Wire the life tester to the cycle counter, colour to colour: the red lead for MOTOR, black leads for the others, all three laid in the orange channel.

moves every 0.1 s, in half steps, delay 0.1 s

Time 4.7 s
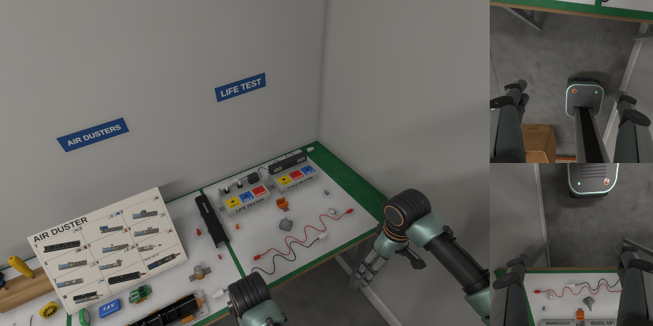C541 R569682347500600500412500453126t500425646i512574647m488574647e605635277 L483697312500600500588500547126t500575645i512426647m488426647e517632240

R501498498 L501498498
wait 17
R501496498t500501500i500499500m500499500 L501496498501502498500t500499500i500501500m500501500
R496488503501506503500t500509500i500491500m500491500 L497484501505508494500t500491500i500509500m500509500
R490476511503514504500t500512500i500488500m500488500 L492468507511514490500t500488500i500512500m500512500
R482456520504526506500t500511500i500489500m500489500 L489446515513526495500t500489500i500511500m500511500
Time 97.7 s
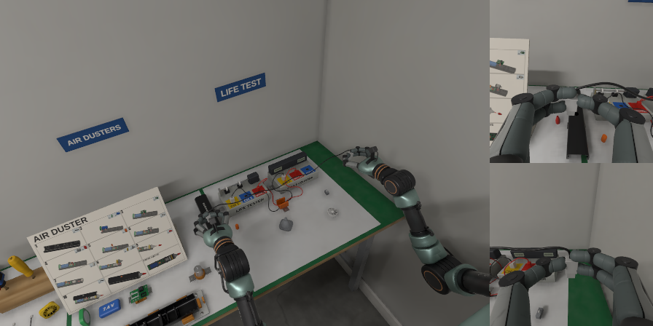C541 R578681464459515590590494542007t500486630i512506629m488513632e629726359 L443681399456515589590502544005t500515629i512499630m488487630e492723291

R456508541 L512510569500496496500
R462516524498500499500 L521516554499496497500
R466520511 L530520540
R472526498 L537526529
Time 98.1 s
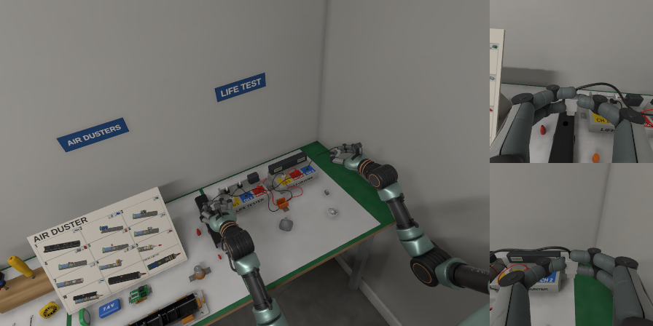C541 R568684474458517589590494543007t500486630i512507629m488513632e621721363 L445684415453517587588499548005t500515629i512498630m488487630e501720305

R476528491 L543530522
R477532487 L546534519
R477534487 L544534518
R477536487 L539534516
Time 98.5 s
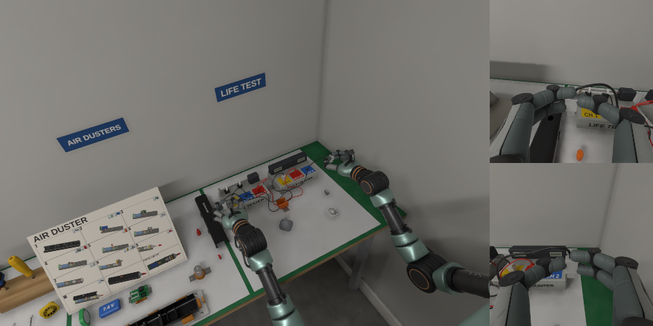C541 R562692472458517589590494543007t500486630i512507629m488513632e616722359 L454692421453517587588499548005t500515629i512499630m488487630e510722308

R480542486 L533540513
R484544488 L528544511
R486540491 L521542507
R490534493 L514534504
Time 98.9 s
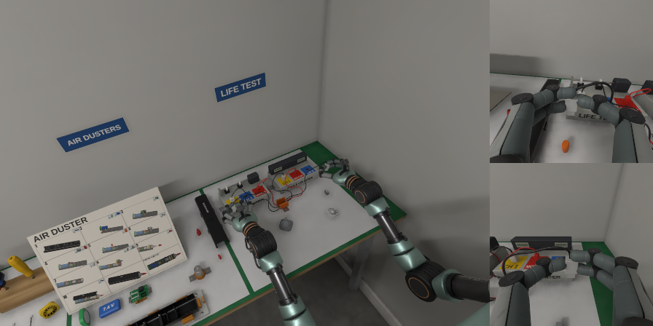C541 R558701470458517589590494543007t500486630i512507629m488513632e614725354 L461701424453517587588499548005t500515629i512499630m488487630e518725309

R494524495 L508524502
R495514496 L504514500
R499504497 L503504499
hold
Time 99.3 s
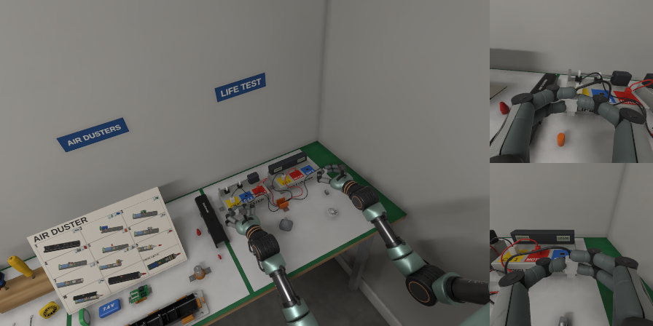C541 R556706470458517589590494543007t500486630i512507629m488513632e613726352 L462706425453517587588499548005t500515629i512499630m488487630e521726307

hold
hold
hold
L501496498
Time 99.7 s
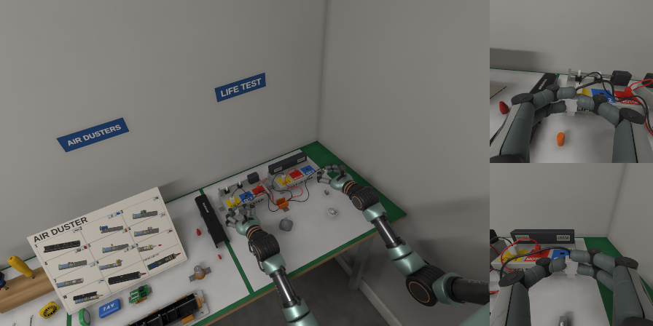C541 R556706470458517589590494543007t500486630i512507629m488513632e614726352 L463706425453517587588499548005t500515629i512499630m488487630e521726307

R501494498 L501494498
hold
hold
hold
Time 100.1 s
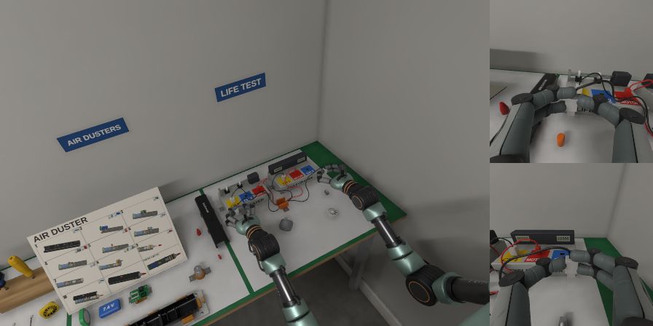C541 R556705470458517589590494543007t500486630i512507629m488513632e614726352 L463705425453517587588499548005t500515630i512499630m488487630e521726307

R493488497 L509492504
R482480496 L518484513
R469472505 L528482526501500498500
R459472516501500498500 L532486541
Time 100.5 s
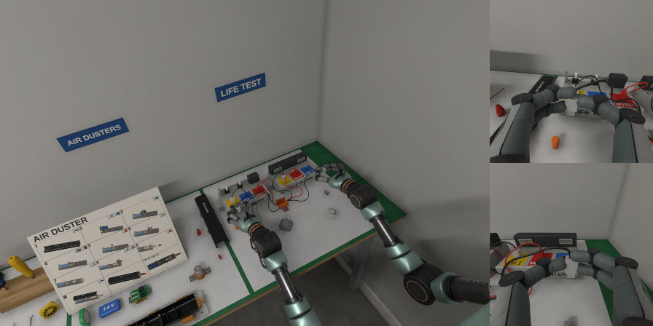C541 R553703469458517589590494543007t500486630i512507629m488513632e612725352 L465703427453517587588499548005t500515630i512499630m488487630e522725309

R454474536 L535494558
R457484550 L530504567
R467494555 L523518564
R478506552 L514526555
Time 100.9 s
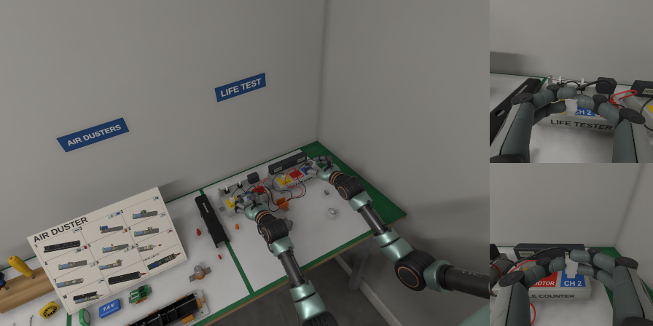C541 R544699478458517589590494543007t500486630i512507629m488513632e606716359 L471704440453517587588498548005t500515630i512499630m488487630e526719317

R488514536 L506526545
R495518520 L499520535
R500524509 L494512528
R501526503 L493506525
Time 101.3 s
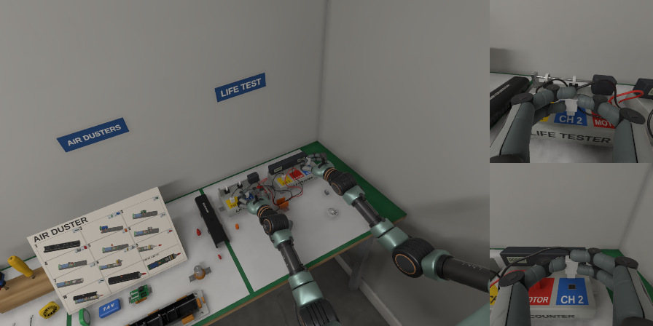C541 R541703486458517589590494543007t500486630i512507629m488513632e605709366 L472709450453517587588498548005t500515630i512499630m488487630e524712323

R500524500 L493500521
R501520498 L494496513
R502512496 L496490505
R502506496 L497490496
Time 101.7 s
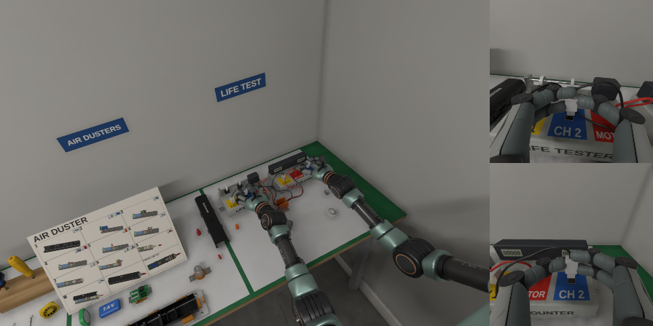C541 R541708486458517589590494543007t500486630i512507629m488513632e605710366 L471710454453517587588498548005t500515630i512499630m488487630e521706327

L499490493
L500494491
L501496494
hold
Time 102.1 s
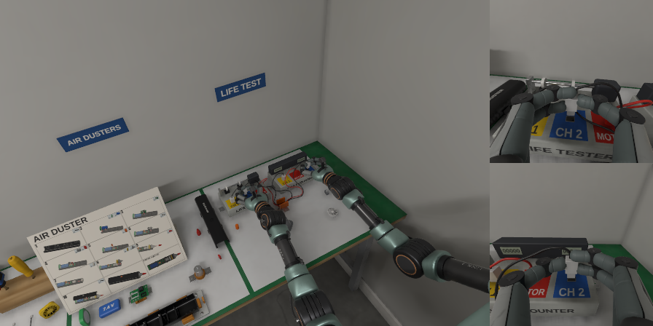C541 R541709486458517589590494543007t500486630i512507629m488513632e606710366 L470709454453517587588498548005t500515630i512499630m488487630e521706327

hold
R501498498 L502498496
R501500498 L502500496499500502500
R500502500 L503502495
R500506500 L503504495496500503500
R500506500501500498500 L503506495
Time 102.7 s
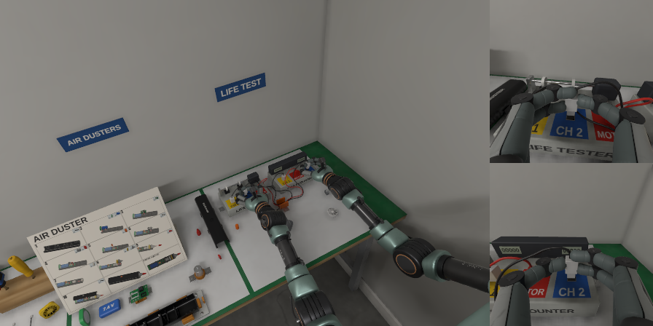C541 R541709487458517589590494543007t500486630i512507629m488513632e605710366 L470709453453517587588499548005t500515630i512499630m488487630e522706327

R503504499 L503506495497498501500
R502502501 L502504496
R500504500 L501502498499500502500
hold
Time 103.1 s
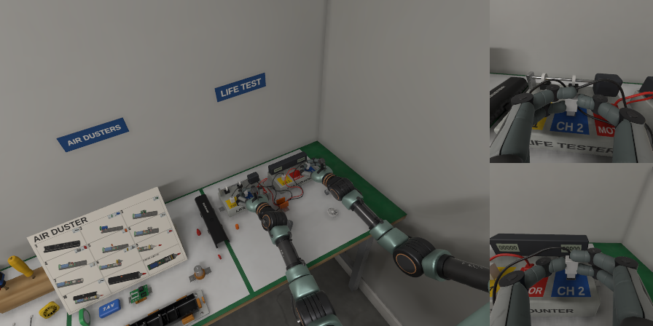C541 R541711487458517589590493543007t500486630i512507629m488513632e606709366 L471711453452518586587501549005t500515630i512499630m488487630e522707327

R501500498 L499500497
R501500498 L499502497
R501504498 L501504498
R501508498 L502508496
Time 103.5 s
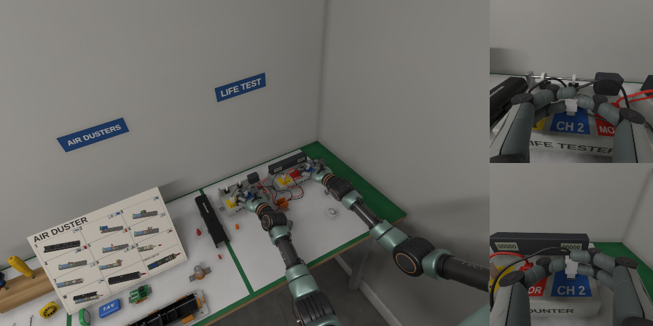C541 R541712487458517589590493543007t500486630i512507629m488513632e605709366 L470712453452518586588502548005t500515630i512499630m488487630e522706327

R502512496 L500512496
R502520496498500499500 L500522496498500499500
R501532498496500498500 L499532497496500498500
R500540500495500497500 L499540497495500497500
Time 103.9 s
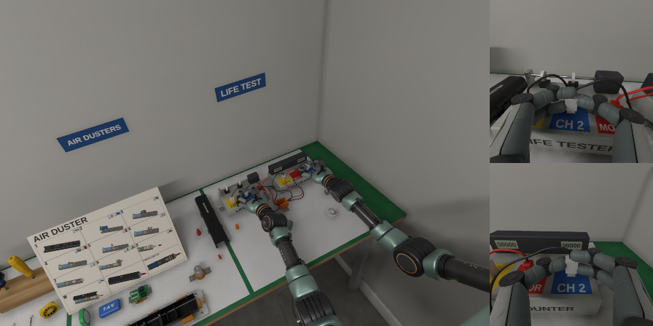C541 R541713487458517589590493543007t500486630i512507629m488514632e606709366 L471713453452517586588502548005t500515630i512499630m488487630e522706327

R500546500493500497500 L499546497493500497500
R500552500 L499552497
R500556500491500496500 L499556497493498497500
hold
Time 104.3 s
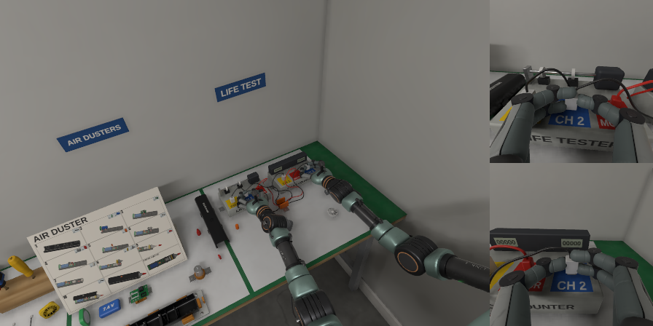C541 R541714487458517589590493544007t500486630i512507629m488514632e605707367 L471715453453518586588502548005t500515630i512499630m488486631e521704327

R503548499 L499548497
hold
hold
R501546498 L499546497t500485491i500510494
R501544498t500509493i500497498m500490494 L499544497t500490494i500503497m500508496
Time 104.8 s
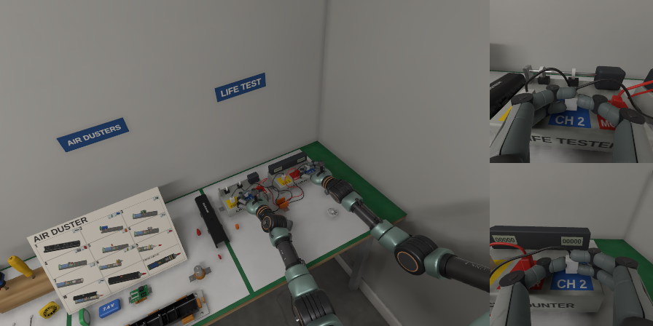C541 R541715487458518589590492544007t500486630i512507629m488514632e605707368 L471715453452518586588502548005t500515629i512498630m488487631e520704328

R501538498t500499498i500507501m500500497 L499538497t500500499i500490500m500499499
R501532498t500492501i500514502m500507499 L500532496t500507501i500481501m500493500
R501522498t500490501i500515502m500507499 L500522496t500509502i500481502m500492500
R504514497t500492500i500515503m500507499 L500514496t500508500i500482502m500493500
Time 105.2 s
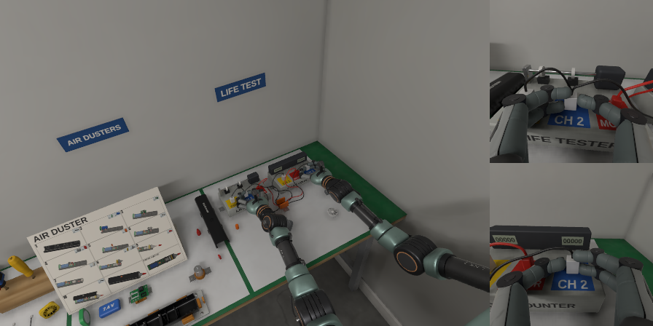C541 R540715487458519589590493544015t500482630i512511628m488518631e605707367 L471715454453519586588502548015t500518630i512490628m488482631e521704328

R506504496t500497499i500514503 L500504491t500503500i500483503m500495500
R508494493i500512503m500501500 L501496487t500500499i500486503m500496500
R509482485i500501501m500501501 L506484483i500499501
R510472478i500497500 L510474478i500504500
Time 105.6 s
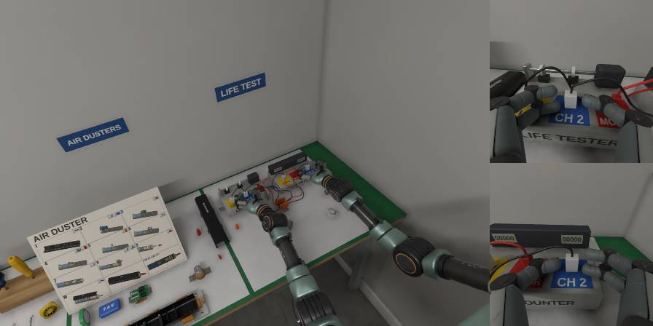C541 R541715487459522588590493544030t500477629i512526631m488522630e606709366 L471715453452522585587502549031t500523630i512472631m488477630e522707327

R514464475499500497500 L510460474497500501500i500506499m500501500
R519458474497498492500i500497500m500499500 L510456469491502500500m500502500
R521448474493498486500 L504448467486502502500i500502500
R527442475491496482500t500495500i500504500m500505500 L500442462480504504500t500506500i500495500m500496500
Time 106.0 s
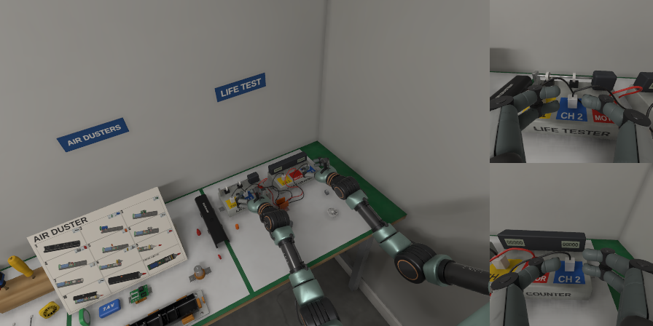C541 R544708482459525588589490545028t500477629i512522631m488522631e606713363 L473708447453525585588505548028t500522629i512478630m488477630e525711324

R532438473492496485500t500491500i500508500m500509500 L489438453480506504500t500509500i500491500m500492500
R543442469494498489500m500508500 L476442438485506504500i500492500
R551452462497500496500 L460454420495506502500
R557466458500500504500 L452466409502506501500
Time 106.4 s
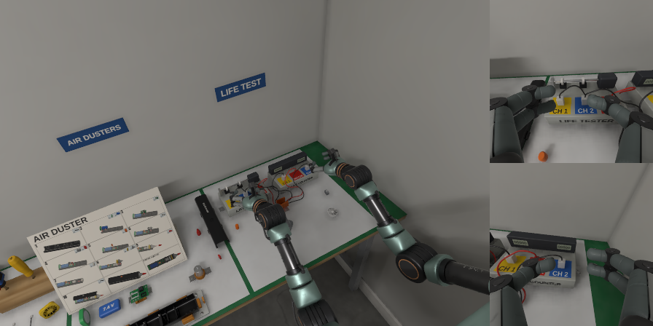C541 R552695476460533585587484547043t500469629i512529631m488529631e608714364 L470695436455534583589513543043t500530629i512470631m488471631e523712323

R554476461502502510500 L449476410508504502500
R549482466504502511500 L453482421511504501500
R537488473505502509500 L465488442509502500500
R524492482501502507500 L477492460
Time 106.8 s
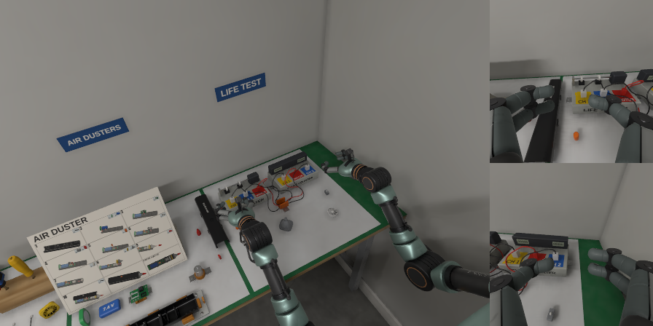C541 R562691469459530586588488546045t500468629i512530631m488530631e614721360 L461691420458530586591511541045t500532629i512470631m488469631e513721312

R512496493 L491496482
L496498494500500500500
R501498498502500501500
hold
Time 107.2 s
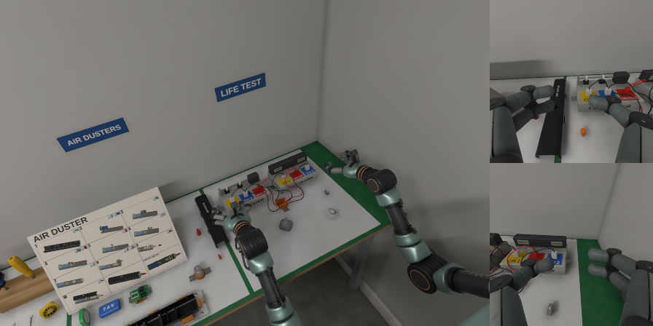C541 R566690466459528587589490545045t500468629i512530631m488530631e617723359 L457690415458528586591510540045t500532629i512470631m488469631e509722307

hold
hold
hold
hold
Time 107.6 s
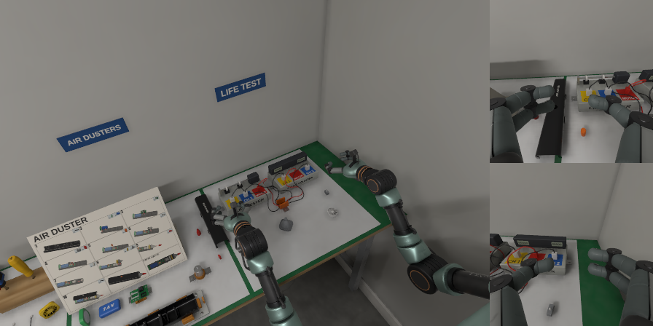C541 R565690466459527587589490545045t500468629i512530631m488530631e617723359 L457690415458528586591510540045t500532629i512470631m488469631e509722307

hold
hold
hold
hold
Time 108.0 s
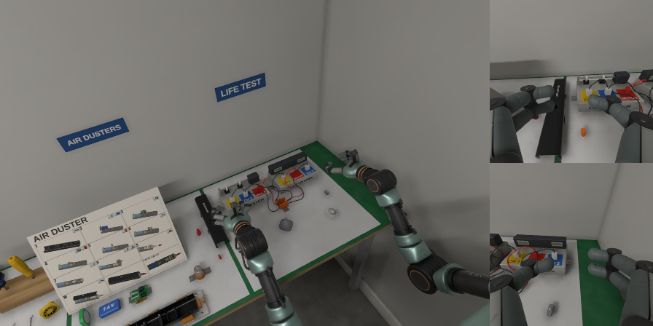C541 R565690466459527587589490545045t500468629i512530631m488530631e617723359 L457690415458528586591510541045t500532629i512470631m488469631e509722307

done
